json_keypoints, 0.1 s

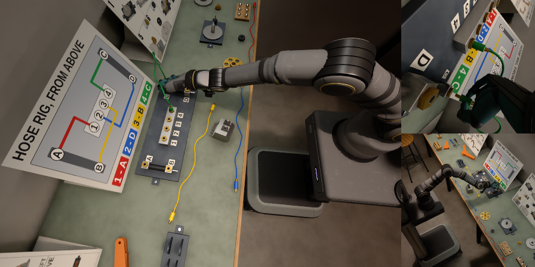R 699 -170 894, 61 -67 -43, 75 66 4, 3, tips 16 27 91, 16 47 92, 6 38 53. Base. Camera 538 267 1476, 2 -38 -92, -100 -9 1
{"arm": {"points": [626.3, -90.2, 945.6, 690.6, -177.8, 893.4, 708.2, -162.3, 894.2], "thumb": [15.7, 26.7, 90.6], "index": [15.6, 47.3, 91.7], "middle": [5.6, 38.2, 52.6]}, "base": [0.0, 0.0, 0.000]}

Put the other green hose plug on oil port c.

{"arm": {"points": [626.0, -91.8, 941.3, 691.9, -177.2, 887.8, 706.9, -164.0, 888.8], "thumb": [16.3, 32.5, 88.3], "index": [16.8, 41.9, 88.9], "middle": [5.6, 38.2, 52.5]}}
